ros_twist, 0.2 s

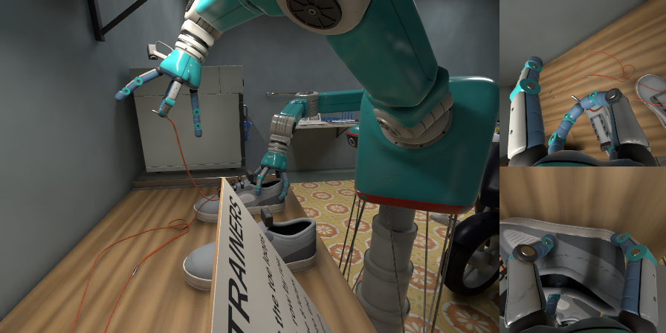R 370 172 53, 9 39 -92, -99 16 -3, 91, tips 0 -57 123, 59 0 123, 0 48 123, -54 0 123. L 477 459 318, 36 37 -86, 74 -67 2, 0, tips 0 6 111, 76 0 122, 0 -7 111, -81 0 120. Base. Camera 100 817 364, 43 -85 -30, -89 -45 -3

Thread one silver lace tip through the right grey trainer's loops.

right_twist: {linear: {x: 0.000, y: 0.000, z: 0.000}, angular: {x: 0.00, y: 0.00, z: 0.00}}
right_gripper: {position: 0.077}
right_thumb: {thumb_x: 0.000, thumb_y: 0.005, thumb_z: 0.000}
right_index: {index_x: 0.005, index_y: 0.000, index_z: 0.000}
right_middle: {middle_x: 0.000, middle_y: 0.005, middle_z: 0.002}
right_ring: {ring_x: 0.000, ring_y: 0.000, ring_z: 0.000}
left_twist: {linear: {x: -0.057, y: -0.138, z: -0.242}, angular: {x: -0.34, y: 1.04, z: -1.79}}
left_gripper: {position: 0.000}
left_thumb: {thumb_x: 0.000, thumb_y: -0.010, thumb_z: -0.010}
left_index: {index_x: 0.000, index_y: 0.000, index_z: 0.000}
left_middle: {middle_x: 0.000, middle_y: 0.017, middle_z: -0.027}
left_ring: {ring_x: -0.012, ring_y: 0.000, ring_z: -0.008}
cmd_vel: {linear: {x: 0.000, y: 0.000}, angular: {z: 0.00}}
